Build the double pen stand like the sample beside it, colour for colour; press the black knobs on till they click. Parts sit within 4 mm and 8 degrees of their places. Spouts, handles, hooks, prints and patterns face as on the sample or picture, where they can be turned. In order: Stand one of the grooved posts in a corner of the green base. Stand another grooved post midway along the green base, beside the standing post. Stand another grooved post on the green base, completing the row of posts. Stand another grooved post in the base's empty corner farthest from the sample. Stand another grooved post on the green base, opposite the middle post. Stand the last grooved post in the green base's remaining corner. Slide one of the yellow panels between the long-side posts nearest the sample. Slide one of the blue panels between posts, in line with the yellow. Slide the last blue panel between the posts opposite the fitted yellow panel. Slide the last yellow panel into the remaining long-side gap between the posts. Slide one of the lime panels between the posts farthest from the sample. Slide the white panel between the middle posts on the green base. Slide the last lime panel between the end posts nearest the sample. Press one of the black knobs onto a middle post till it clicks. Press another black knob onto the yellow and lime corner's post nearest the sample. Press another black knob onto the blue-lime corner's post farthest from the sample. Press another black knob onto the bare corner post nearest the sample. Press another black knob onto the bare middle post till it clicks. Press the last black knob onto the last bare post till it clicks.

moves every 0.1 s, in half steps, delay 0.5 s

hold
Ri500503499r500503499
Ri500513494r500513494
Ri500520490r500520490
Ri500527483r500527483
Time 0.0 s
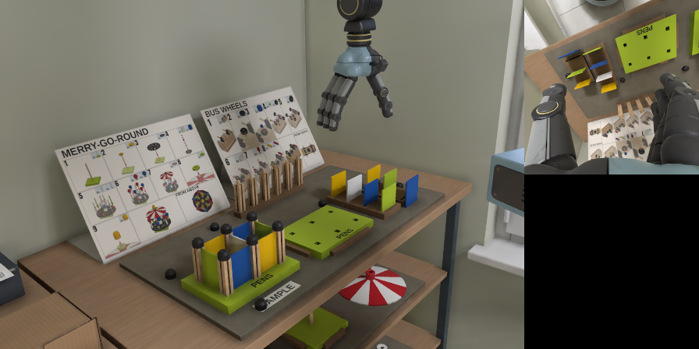C521 R553585568500600499408500460152t500408676i530590678m500590678r470590678e614442503

Ri500521485r500521485
Ri500514489r500514489
Ri500507494r500507494
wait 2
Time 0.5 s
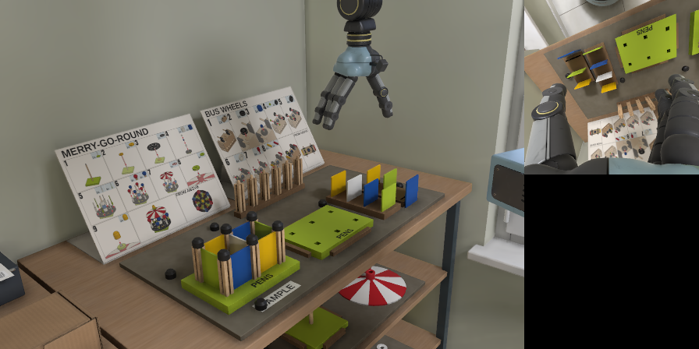C521 R553585568500600499408500460152t500408676i530606671m500590678r470606671e614442503

R499500502500496500500t500504500m500497500
R496498507500492500500t500507500m500493500
R487498516500484500500t500510500m500490500
R482500525500474500500t500510499m500490499
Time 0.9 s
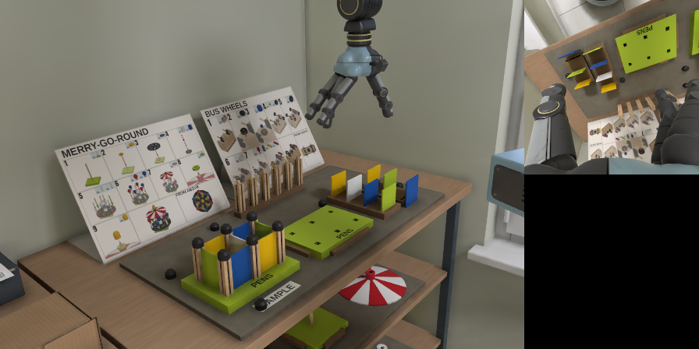C521 R553585568500600499408500460152t500407676i530624657m500590678r470624657e614442503

R477502531500466500500t500509499m500490499
R476502535498462500500t500508500m500490500
R474500535499462502500t500507500m500490500
R474500535500462502500t500506500m500489500
R472500536500460502500t500507500m500489500
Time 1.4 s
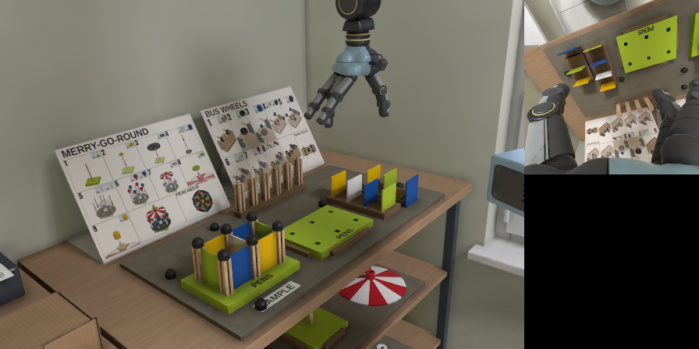C521 R553585570500600499410500457148t500413676i530625657m500584679r470625657e614443504

R474500535500460500500t500507500m500489500
R474500537500462500500t500508499m500489500
R474500535500462500500t500509500m500489500
R473500534500462500500t500509500m500489500
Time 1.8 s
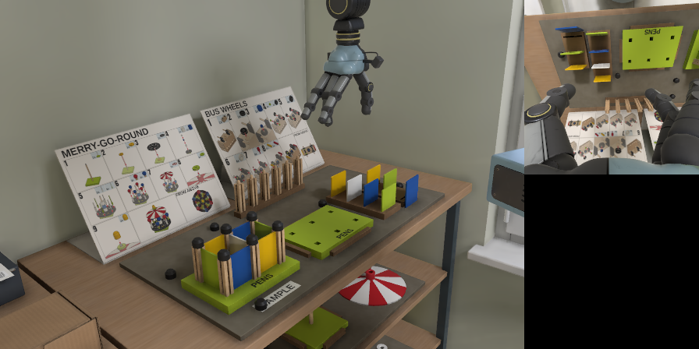C521 R548585576500600498423499436124t500424676i530625657m500571678r470625657e614448511

R474500535500462502500t500509500m500489500
R474500535498462500500t500509500m500488500
R474500535498462500500t500509500m500488500
R472502536500462500500t500509500m500488500
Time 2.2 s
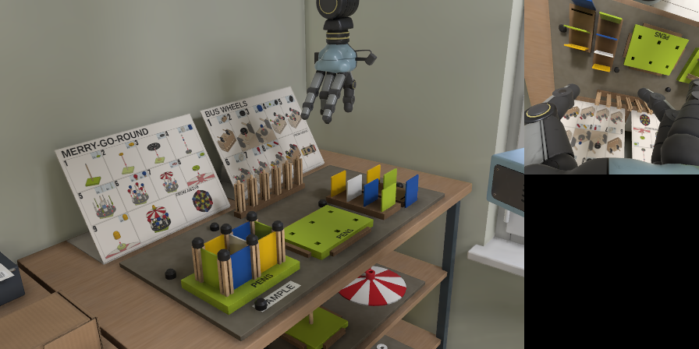C521 R543585583500600498444498417103t500431676i530625657m500558678r470625657e613454518

R472502536500462500500t500510500m500495500
R471500534500460500500t500511500m500495500
R474500535500462502500t500511500m500496500
R474500535500462502500t500512500
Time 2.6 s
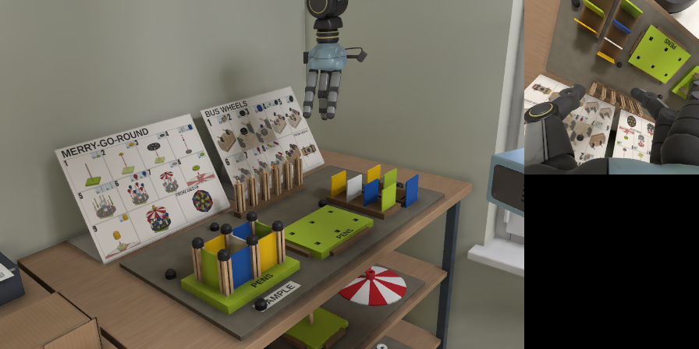C521 R537585591500600497469497405080t500441676i530625657m500544678r470625657e612461525

R474500535500462500500t500512500
R472508536500462500500t500505499i500499501m500492498r500499501
R471520534500462500500t500514496i500494505m500476492r500494505
R476544535500462500500t500503500i500501500m500501501r500501500
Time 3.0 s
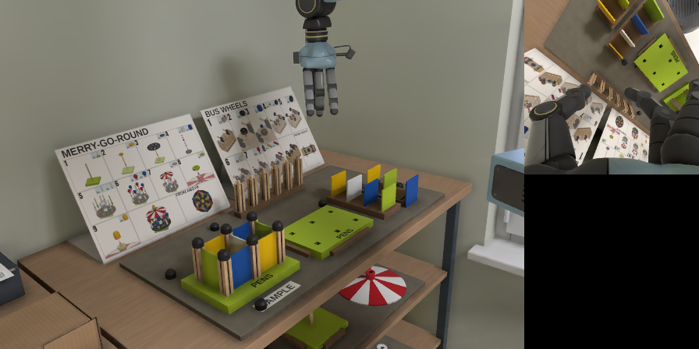C521 R531585599501600496501496400056t500453676i530625657m500533678r470625657e610470531

R473572534500462500500
R475598531500466500500
R478608526500472500500i500501499m500506501r500501499
R486602520502478500500
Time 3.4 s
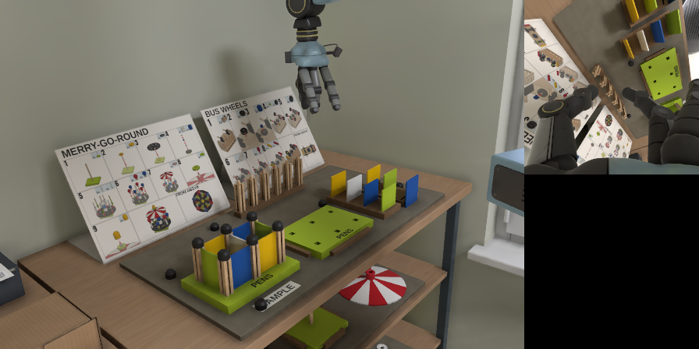C521 R525585607501600496528496404039t500465676i530625657m500528678r470625657e606480536

R489592513502484500500
R494570508502490500500
R499546504
R500520502
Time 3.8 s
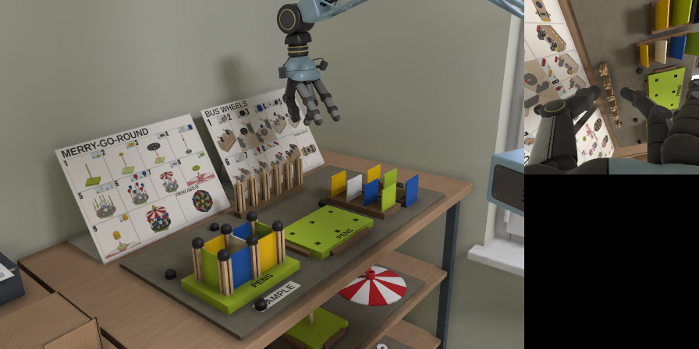C521 R520598614502600495553495415035t500469676i530624657m500527678r470624657e600496542

R500506500
hold
R500500500
hold
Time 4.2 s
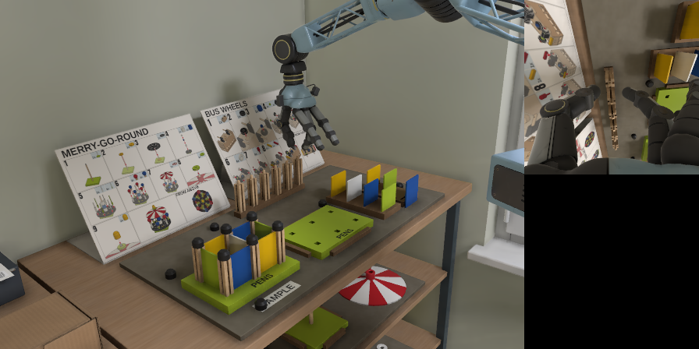C521 R517617617504600495563494423037t500468676i530624657m500529678r470624657e594511545

hold
R497516497500490500500t500502500m500497500
R497532495500480500500t500505500m500494500e517534516
R497544495500480500500t500505500e522546521
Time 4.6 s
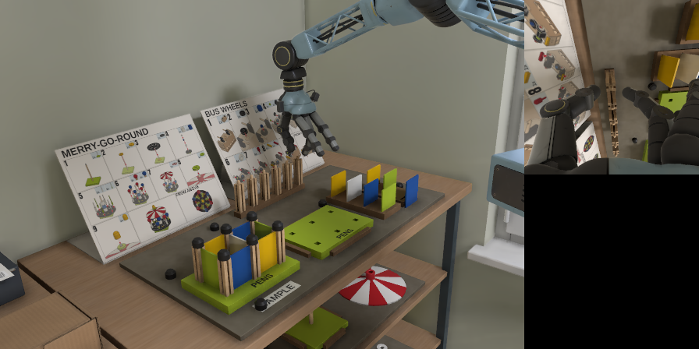C521 R517620617504600496563495423038t500468676i530624657m500529678r470624657e594512545

R502546500t500505500m500494500
R500538498t500505500m500494500
R498526499t500505500m500494500
R500512502t500505500m500494500
Rt500505500m500494500
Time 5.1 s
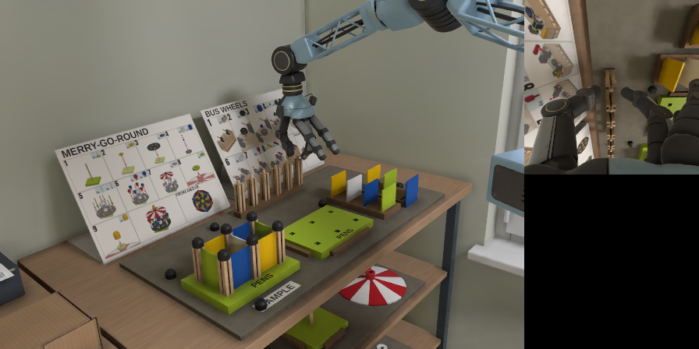C521 R517623616504600496569495427033t500470676i530624657m500527678r470624657e595515546

Rt500502499m500496498
R500502498t500515494i500496504m500476489r500496504
Rt500527487i500493506m500459476r500493506
Rt500534482i500493506m500452468r500493506
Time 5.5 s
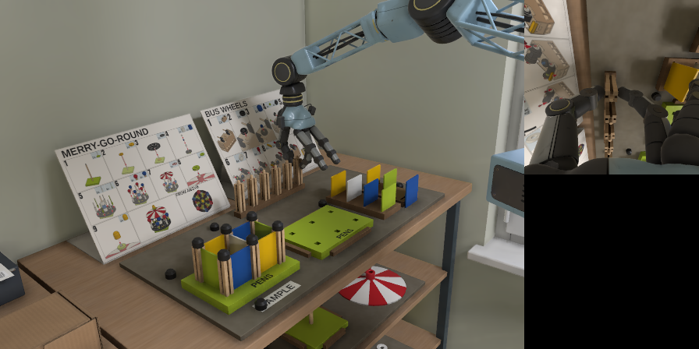C521 R517631616504600496571495430019t500477676i530624657m500519678r470624657e596521548

Ri500492506r500492506
Ri500492506m500452468r500492506
Ri500492506r500492506
R502490500i500492505r500492505
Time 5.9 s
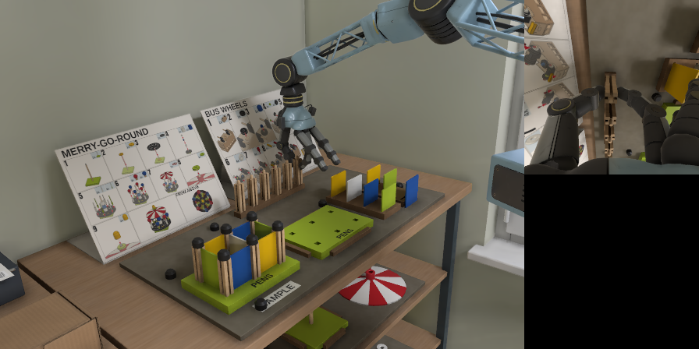C521 R517632616504600496571495430014t500479676i530623658m500516678r470623658e596521548

R502476500i500492505r500492505
R502458500i500492505r500492505
R500446500i500492504r500492504
R503450489
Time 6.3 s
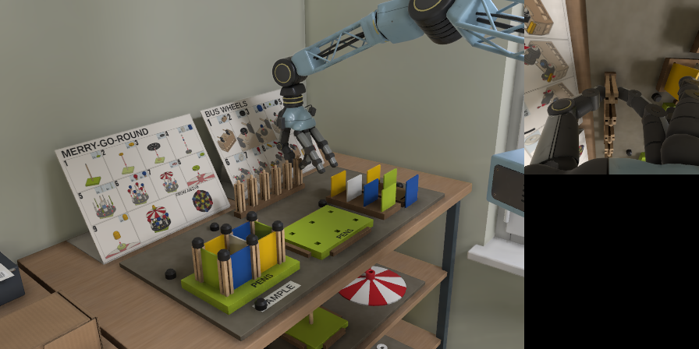C521 R517632616504600496571495430012t500480675i530613666m500516678r470613666e596522548

R511466470
R519484446i500495502r500495502
R525494421
R532498405
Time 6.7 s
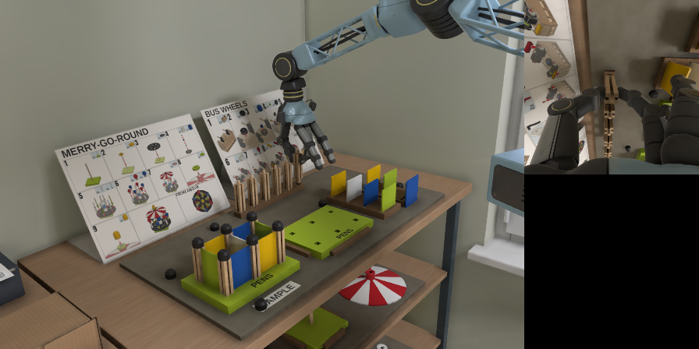C521 R517626616504600497571495430012t500480675i530603673m500516678r470603673e597518548

R534498399498500500500e547426488
R536498396
R536500396
R534498399
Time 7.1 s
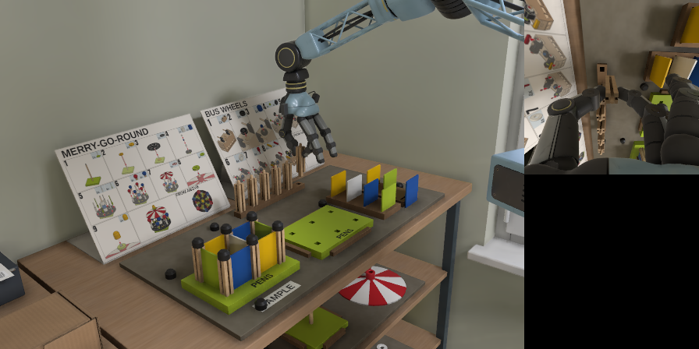C521 R520620608504600497571495430012t500480675i530597675m500516678r470597675e601508547

R533498401
R527500413
R525500426
R517500444
